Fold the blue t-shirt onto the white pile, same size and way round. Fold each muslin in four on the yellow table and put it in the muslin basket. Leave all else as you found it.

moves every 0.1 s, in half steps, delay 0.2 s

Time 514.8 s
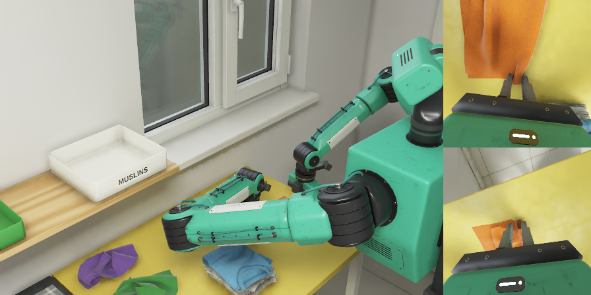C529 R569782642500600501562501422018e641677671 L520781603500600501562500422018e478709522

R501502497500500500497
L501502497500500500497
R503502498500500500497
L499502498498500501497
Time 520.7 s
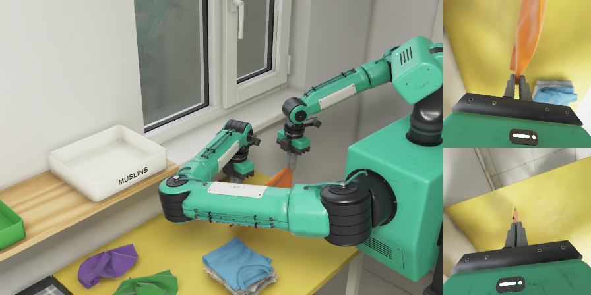C529 R559747652499600500562500422002e644660671 L511746615500600500562500421009e476692529

hold
R502498499
hold
hold
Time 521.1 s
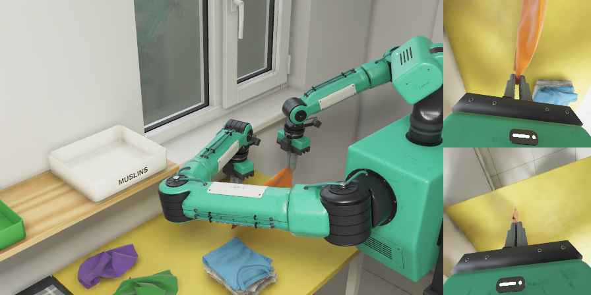C529 R559747653499600500562500422002e645660671 L511746615500600500562500421009e476692529

hold
L502498496
hold
hold
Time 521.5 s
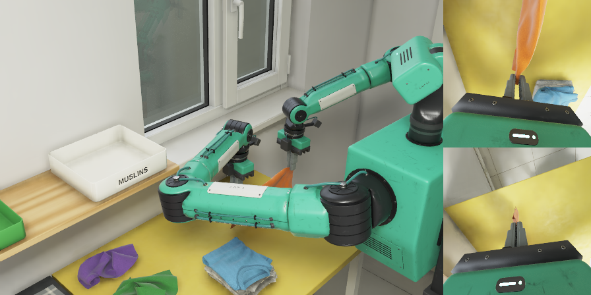C529 R559747653499600500562500422002e645660671 L511746615500600500562500421009e476692529

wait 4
R498500504 L495500503
R492500510503500501500e486500497 L491502508501498502500
R487502513e483500497 L489504512502498503500
R486502515504498502500e486500497 L487504513503498505500
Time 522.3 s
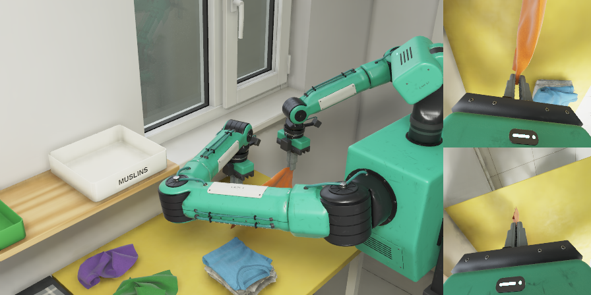C529 R558747653499600500562500422002e644660671 L511746615500600500562500422009e476692529

R486504515503498505500 L487504513505498504500
R485504513503498505500 L489506512505498504500
R486508512505498504500 L490510510505498504500
R490510510505498504500 L491512508506498505500
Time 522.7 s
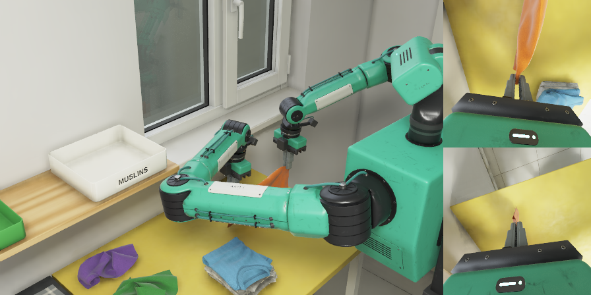C529 R555748657498600502563503422002e642659670 L508748619498600503563504423009e476692530

R495512506506498505500 L495514503508498504500
R498514504506498505500 L503516498508500504500
R504520495509500506500 L506522491507500507500e498504494
R508526490510500508500 L509526489508500509500e498508489
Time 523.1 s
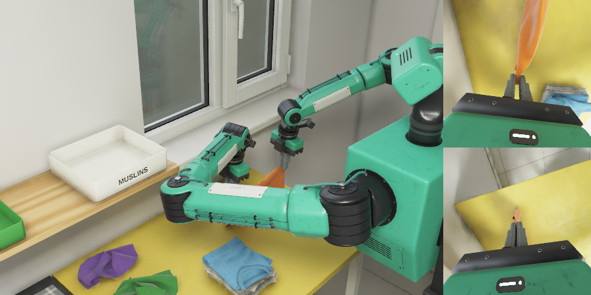C529 R553751659495600506564508424002e641661670 L506751621494600507564509424009e476694530

R511526488508500509500 L513526487509500506500
R513526487507500507500 L516526484509500506500
R514526485509500506500 L513522484507500507500
R515524483507500507500 L515522483506500505500
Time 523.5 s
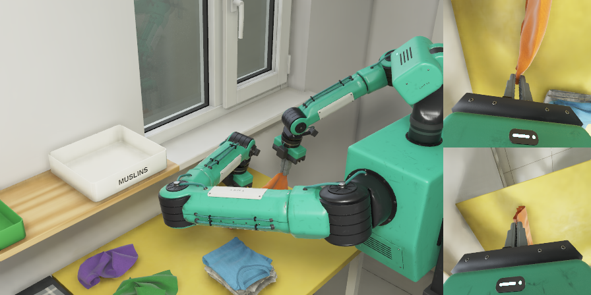C529 R554756658490599512564516424002e642663671 L508756619489599513563517425009e476696527

R515522480507500507500 L515522480508500504500
R517522479507500507500 L517522479509500506500
R517522479507500507500e497510499 L517522479507500507500
R520522479509500506500 L519520478506500505500
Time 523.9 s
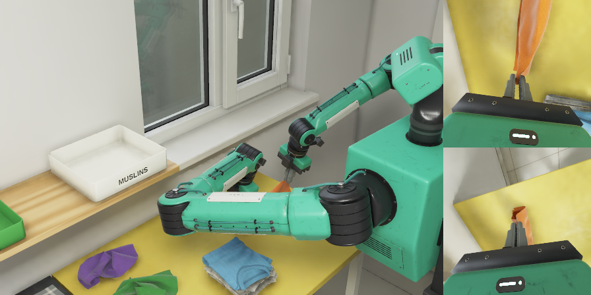C529 R557762654485597518563523426002e643665671 L511762615485597519563524426009e475699524

R519520478508500504500 L517520479506500505500
R517520479506500505500 L517520479507500507500
R517520479507500507500 L518520480506500505500
R518520480507500507500 L518518480506500505500e502510492
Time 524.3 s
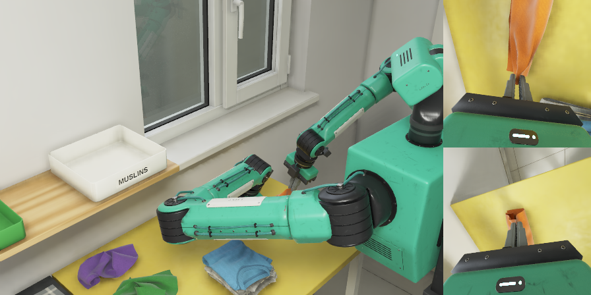C529 R561767650480595523561531427002e644668672 L514767611480595524561531427009e475703520

R518520480506500505500 L518518480506500505500e500506493
R515518480506500505500 L515518480505500504500e502512492
R515516480505500504500 L515518480505500504500
R515516483505500504500 L515514483505500504500
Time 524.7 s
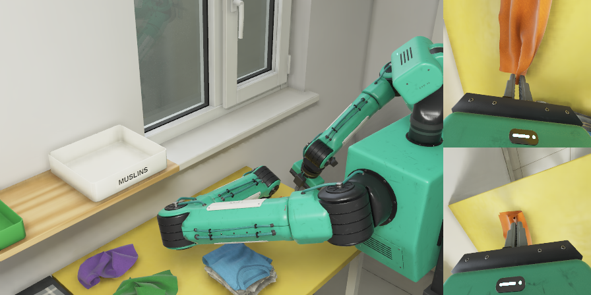C529 R564772646476593528560537429002e645672672 L518771607476593529560538429009e475705519

R513514484505500504500 L516512484505500504500
R513514484505500504500 L513512484505500504500
R513512484505500504500 L511512485505500504500
R511510485505500504500 L513510487504500502500
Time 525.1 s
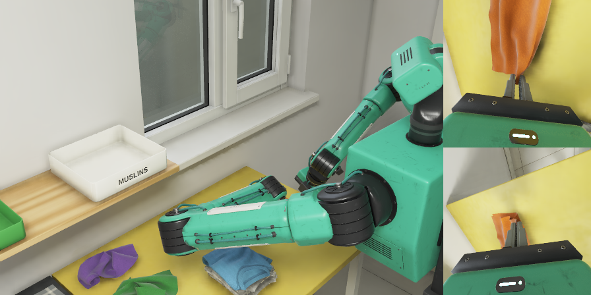C529 R567776642473591532559541430002e645677672 L521775603473591532559542431009e476709517

R511510488505500504500 L511510488502500503500
R509508489 L509508489502500503500
R508506490501500502500 L508506490504500502500
R507504493502500503500e507516500 L506504491
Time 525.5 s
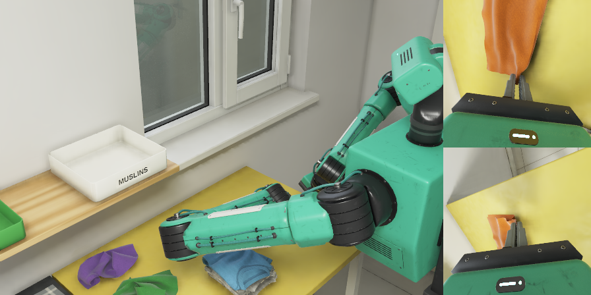C529 R570778639471589535557546432002e645681672 L523778600471589535558545432009e476711515

R505502494e506518498 L505502494
Re506508501
hold
R500498500 L500498500
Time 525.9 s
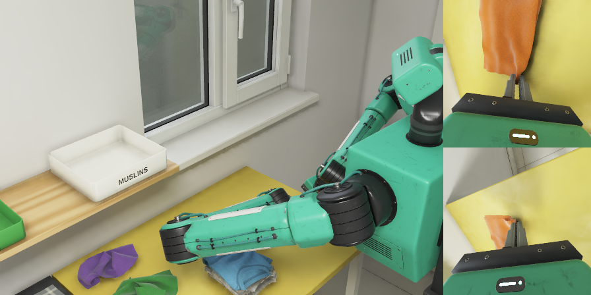C529 R571780638469588536557547432002e646684672 L524779599470588536557547433009e477713514

R500498500
hold
hold
R500498500
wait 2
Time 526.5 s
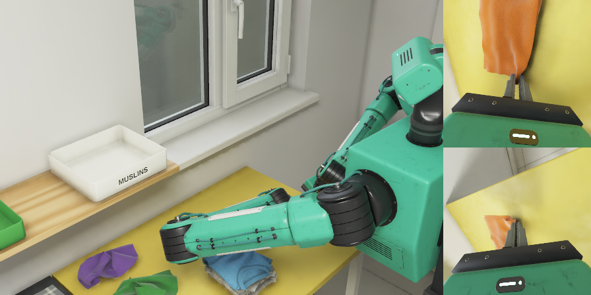C529 R571780638469588536557547432002e646684672 L524779599470588536557547433009e477713515

hold
R502498499500500500538 L502498499500500500531
hold
hold
hold
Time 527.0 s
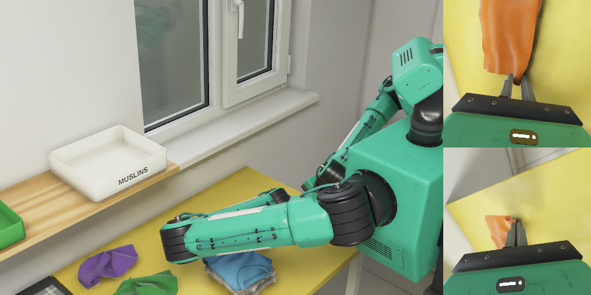C529 R571780638469588536557547432012e646684672 L524779599470588536557547433029e477713515

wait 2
R504504495
R504504495499500498500
R506504491 L506502491
R514502485498500497500 L510502486496500498500
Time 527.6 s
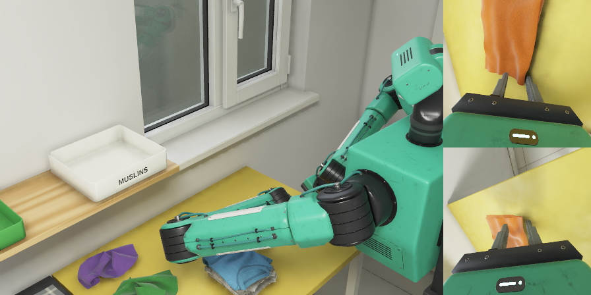C529 R570779639469588536557548433039e646683672 L524778599470588536557547433039e477713515

R520500479495500496500 L515502483495500496500
R520498476494500495500 L518498480495500496500
R518494480494500495500 L518496480494500495500
R513492487494498495500 L515492483494500495500
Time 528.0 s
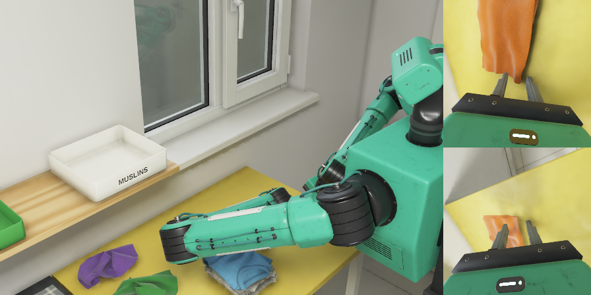C529 R573779636471589535558545432040e647684672 L526779597471589535558545432040e477713514

R506490491494494495500 L513486487494496495500
R502484496494490492500 L513480491495492493500
R500478500496488491500 L515474497497488492500
R498474501498486489500 L518466502499486491500e501490516
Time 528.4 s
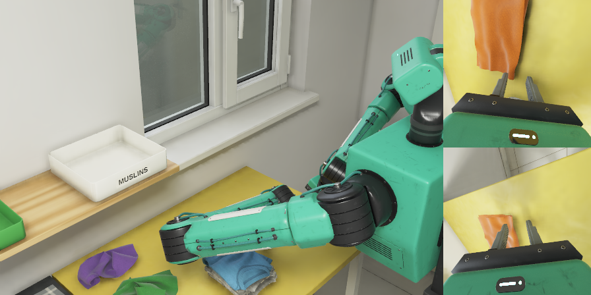C529 R575778633474592530562539432040e648682672 L529776594474592530561540432040e477713514

R497472502498484489500 L522462504498484489500
R495472503495484489500 L523464509498484489500
R496474505495484489500 L521472510499482491500
R496480505497482488500 L519484514500482493500
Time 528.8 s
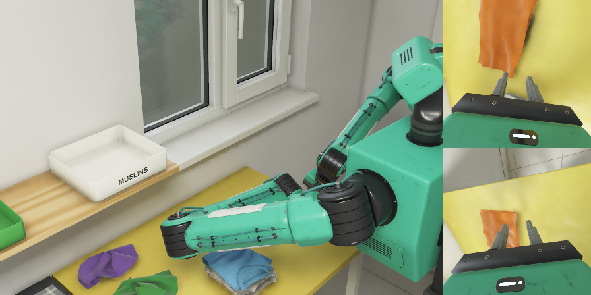C529 R574772634478595524572532438040e647674672 L533769595478594526571534438040e477711517

R495486506497480488500 L517492515500480493500
R492492506496480491500e506502501 L517496515503478493500
R491496508495478493500e511510502 L517496515504478495500
R492498510493476493500e508500502 L520496515504478495500
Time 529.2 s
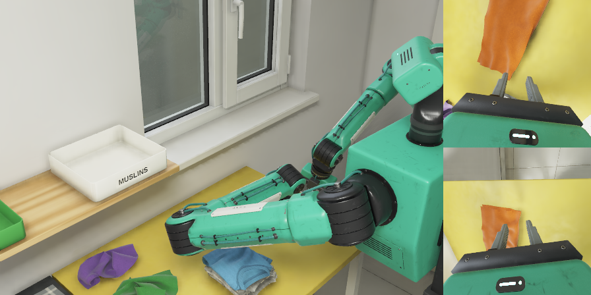C529 R573768636484597518582524448040e646668672 L537766598480595523581529449040e479713523

R488496511493476493500 L520496518504478495500
R485496510494478492500 L520498518503478493500
R483496514495476493500 L518496519503476493500
R483496514495476493500 L520498518504476495500
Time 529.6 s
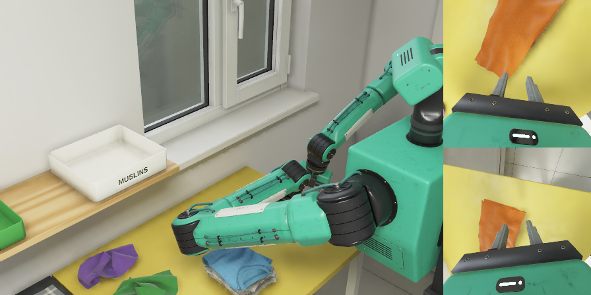C529 R570768638487599511591516463040e648668672 L541766602480596522590526465040e483717527

R483496514494476492500 L521496520504476495500
R481496515494476492500 L521496520504476495500e519510524
R481498515494476492500 L521498520504476492500e520510522
R481498515494474492500 L520498522504476492500
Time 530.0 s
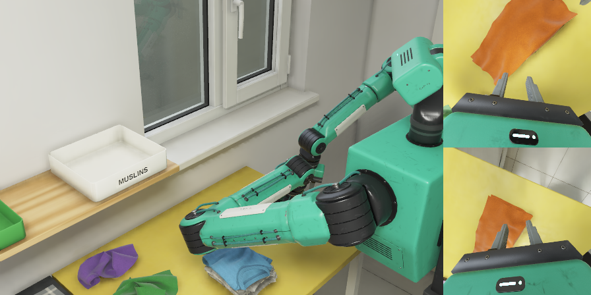C529 R567768642491600504598509480040e645666672 L545765607481596520596523483040e488720532

R481498515494474492500 L520498522504476495500
R481496515494476492500 L520498522504476495500
R483498514494476492500 L522498521503476493500
R485498513494476492500 L522498521503476493500
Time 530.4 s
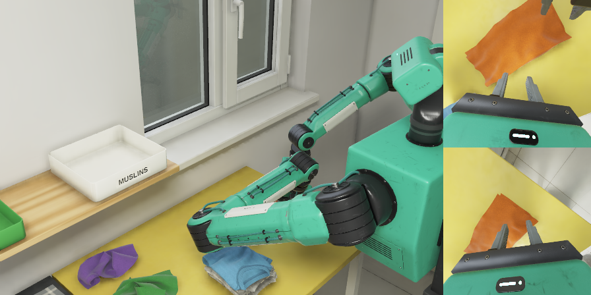C529 R562768646497600499600502499040e641667671 L550765612482597519598518501040e492723538

R485498510495476493500e474502494 L520498522504476495500
R487498509494476495500 L520498522504478495500
R488498508494478495500 L519500521504478495500
R490500507495478496500 L520500522504478495500e524506517
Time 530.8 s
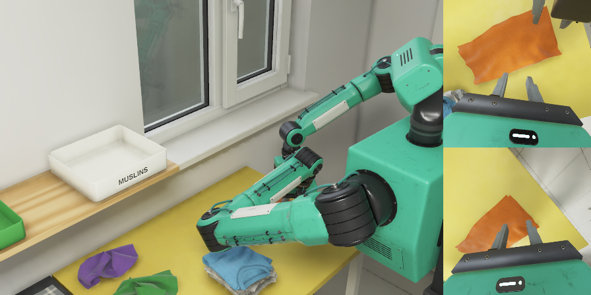C529 R559768649504600494598497518040e637668670 L555765617483597517597513520040e498727543

R490502507494478499500 L520504522504478495500e524506517
R492506506496478501500 L520508522504480495500
R491510504496478501500 L517510522502480496500
R491508504494480499500 L515510521503480498500
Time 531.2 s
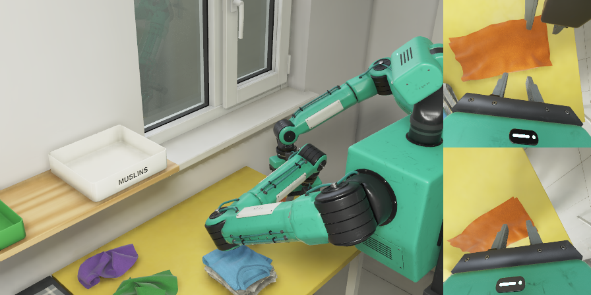C529 R556768651508599490594496534040e634669670 L559766622484597517593509536040e504729547

R492508503494480499500 L516512520503482498500
R492510503496482501500 L516512520502482496500
R492510503497482499500 L516510520504484495500
R494510502497484499500 L515512519502484496500
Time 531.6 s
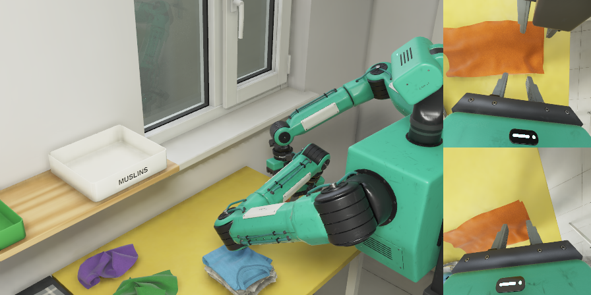C529 R555771652510599487587498549040e632673669 L562769628484598516587506550040e510732550

R496508501496486498500 L511512516502486496500
R496508501496486498500 L510510515503486498500
R494508499496486501500 L510508515503488498500
R497506499498488501500 L511508512503490498500
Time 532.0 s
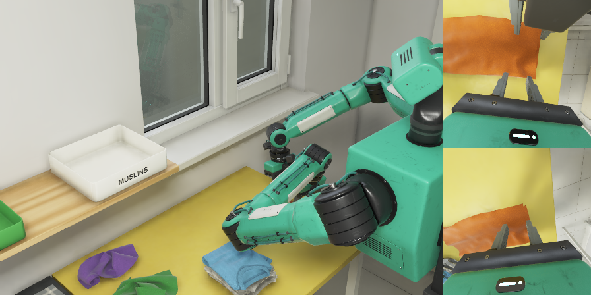C529 R553773653512598486581498559040e629676669 L565772632485598515580503560040e515734553

R498506501498490501500 L510506510502490499500
R497504499497492499500 L508504509502492499500
R497502499e487500495 L505502507
R499500498500498500500e493498497 L500502500500498500500
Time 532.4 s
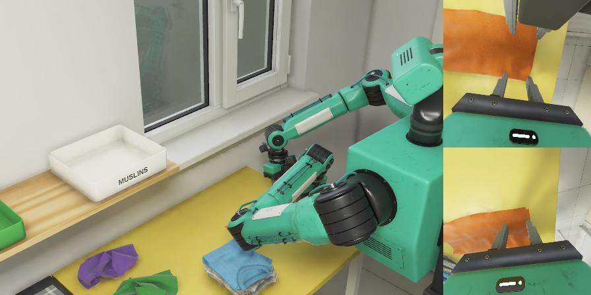C529 R553775654513598484575500566040e628678668 L568774635485598515575501566040e519735554

L501498497
hold
R499494498 L500494500502500499500
hold
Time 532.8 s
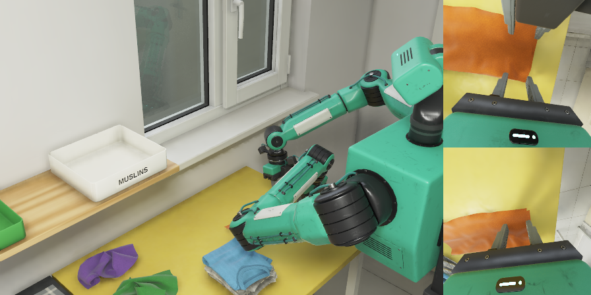C529 R552776654514598484574501567040e627679668 L568775636485598515574501567040e521736555

hold
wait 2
R499498496
hold
hold
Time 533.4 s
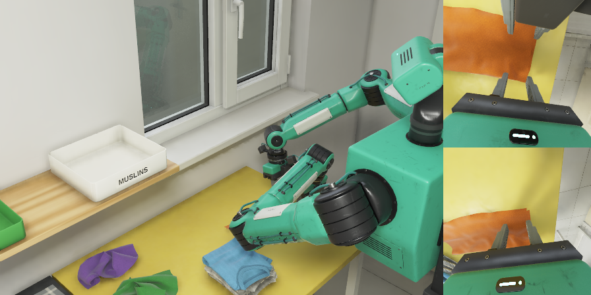C529 R552776654514598484574501567040e627678668 L568775636486598515574500567040e520736555

hold
R502502499 L499504498
R501508502 L497510499
R502514503 L497514502
R502516503 L497516502
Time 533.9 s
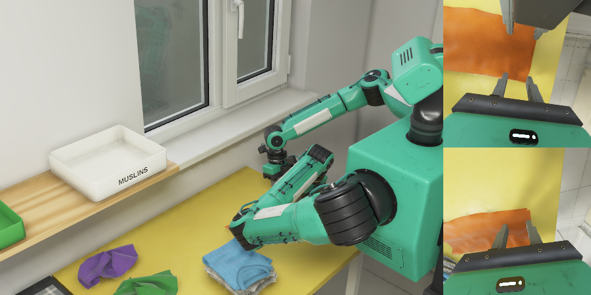C529 R552776654514598484574501567040e627678668 L568775636486598515574500567040e520736555

R504518502 L497518502
R503518501 L497516502
R501514502 L497514502
R501508502 L498512501
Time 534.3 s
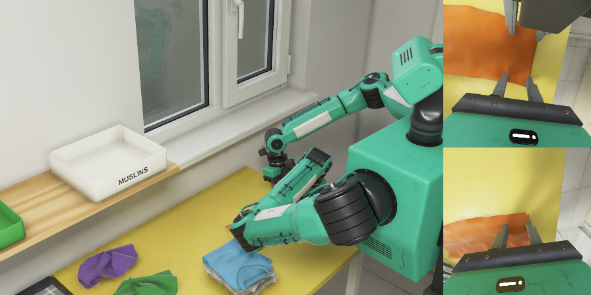C529 R553780655514598484574501567040e627681668 L567779637486598515574500567040e521737554

R502504499 L499506498
hold
R502502499
hold
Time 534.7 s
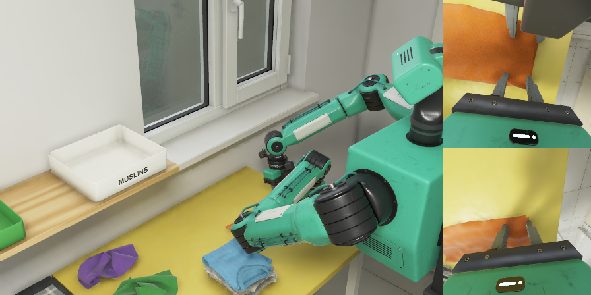C529 R553782655514598484574501567040e627683668 L567781638486598516574500567040e521737554

R502502499500500500497 L499502498500500500497
hold
R501502497500500500497
L499502496498500501497
R501502497500500500497
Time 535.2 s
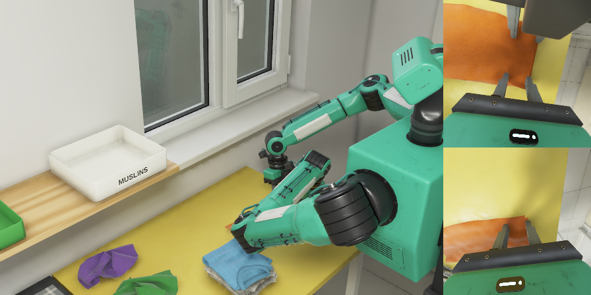C529 R553782655513598484574501567034e627683668 L567781638486598516574500567037e521737554

L499502496500500500497
R501502497500500500497
L498502497498500501497
R502502496499500498497 Le498492504
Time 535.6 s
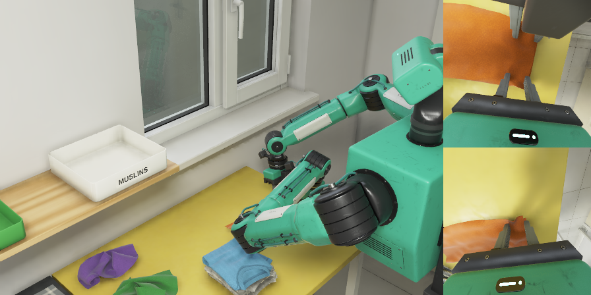C529 R553782656513598484574501567028e627683668 L567781638486598516574500567031e521737554

L501502497500500500497
R501502497500500500497
L499502496500500500497
R501502497500500500497
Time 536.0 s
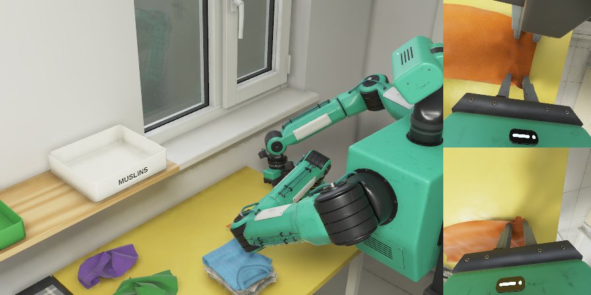C529 R553782656514598484574501567023e627683667 L567781638486598516574500567026e521737554

L499502498500500500497
R502502496500500500497
L499502498498500501497
R501502497502500499497
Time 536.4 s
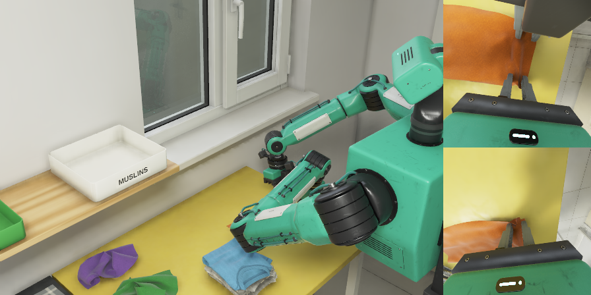C529 R553782656514598484574501567017e627683667 L567781638486598516574500567020e521737554

L499502496500500500497
R501502497500502500497
L498502497500500500497
R503502498499500498497
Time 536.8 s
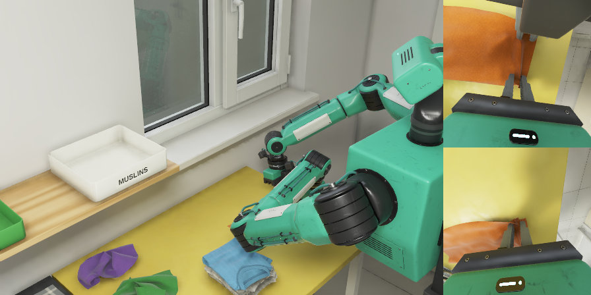C529 R553782655514598485574500567011e627682667 L567781638486598515574500567014e521737554

L501502497500500500497
R501502497500500500497
L501502497500498500497
hold
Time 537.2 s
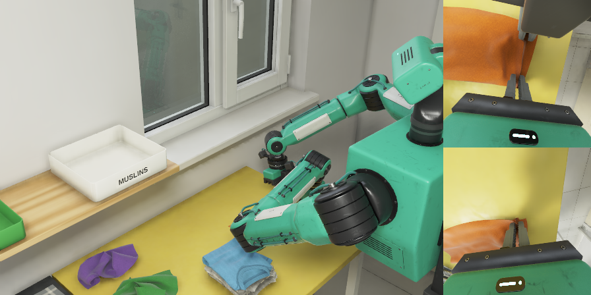C529 R553782655514598484574500567002e627683667 L567781638486598516574500567007e521737554

hold
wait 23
R501496497502500499500 L499496496
R499490496 L497488495501500497500
R497484495503500498500 L497482495
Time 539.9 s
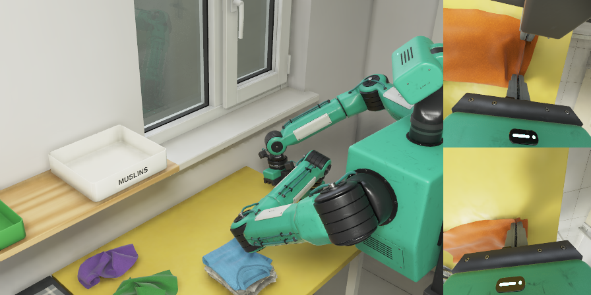C529 R553782655514598484574500567002e627683667 L567781638486598515574500567002e521737554

R495478493e485482496 L497480492502500499500
R495476493502500496500e485486496 L496478491502500499500
R494474492502500496500e488492496 L494476492503500498500
R493476490504500495500e487488495 L493474493502500496500
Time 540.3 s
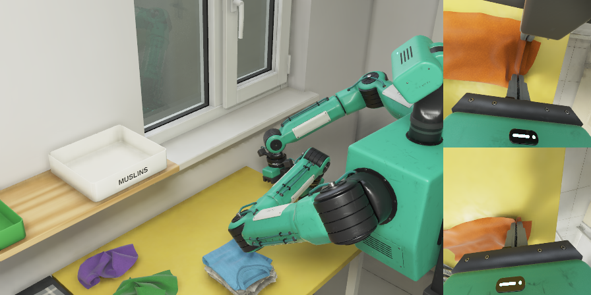C529 R552778655515598486574498567002e626680667 L566778637487598516574499567002e520736554

R490472490505500497500 L492472491502500496500
R491474487505498497500 L490474485
R487472485504498495500 L489472484503500498500
R484470484504500495500 L487472485504500495500
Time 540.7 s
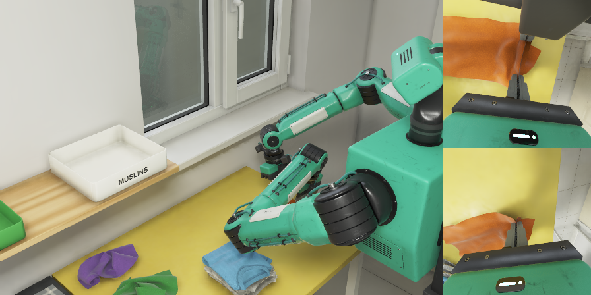C529 R551773653518598488574494567002e623676666 L564772636489598518574496567002e517736552

R486472483504500495500 L484474484
R484474480504500495500 L483474482502500496500
R481474479504500495500 L481474479503498498500
R479476476505500497500e467488484 L479478476503498498500
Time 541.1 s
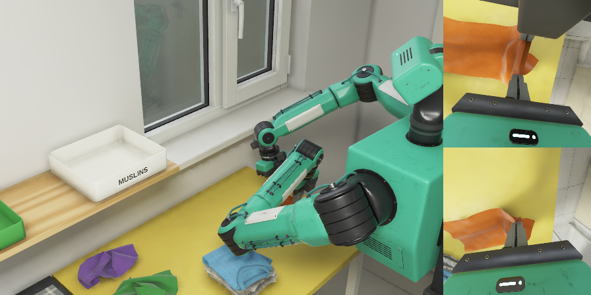C529 R547767650522597491573489567002e619673665 L561766633492598520574492567002e513735549

R479478476505500497500e466486482 L481480476502500496500
R487486485 L487486485
R497496495502500499500 L497494495502500499500
hold
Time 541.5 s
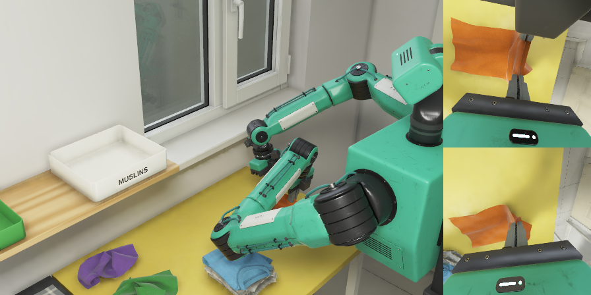C529 R543763645525597494573485567002e613670662 L557762628494597522573489567002e508735545

L502500499
R501498497
hold
hold
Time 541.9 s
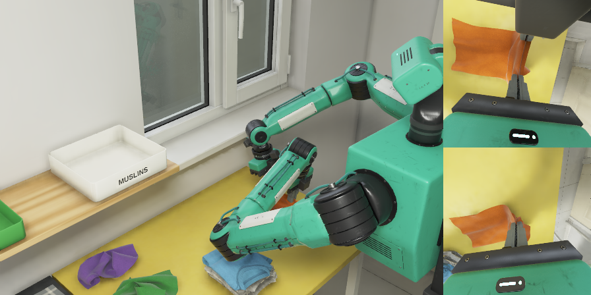C529 R543763645525597495573485567002e612670661 L557762628494597523573489567002e507735544

hold
R504498502498500501500 L506498501498500501500
R509498506 L509498506
R512500511498500504500 L511500509498500504500e507490517
R513500513496500505500 L514502510498500504500e509488520
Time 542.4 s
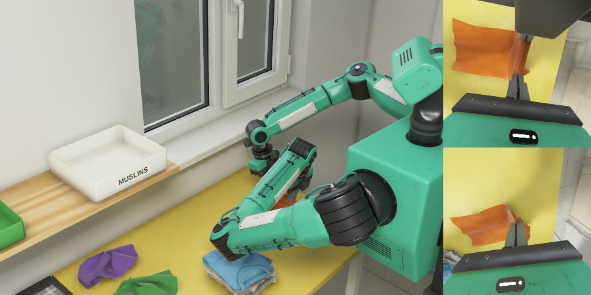C529 R543763646525597494573485567002e613670662 L557762628494597522573489568002e508735545

R515502514495500506500 L516502513498500504500
R516504516495500506500 L517502515496500505500
R516504516495500506500 L517504515496502505500
R519506516493500507500 L517506515496502505500
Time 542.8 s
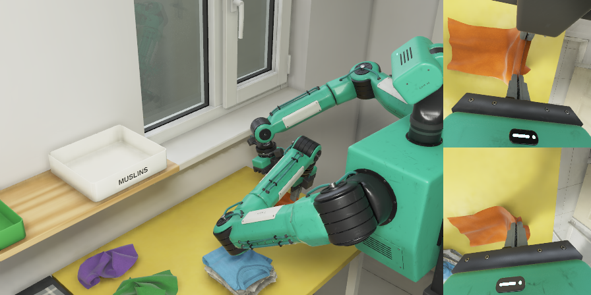C529 R546763648522597491573490567002e618670664 L560763631491598520573492568002e510733549

R519508516493502507500 L520506515495500506500
R519508516494502509500 L520508515495500506500
R519510516494500509500 L519510516495500506500
R519512516493500507500e528512510 L517512515493500507500
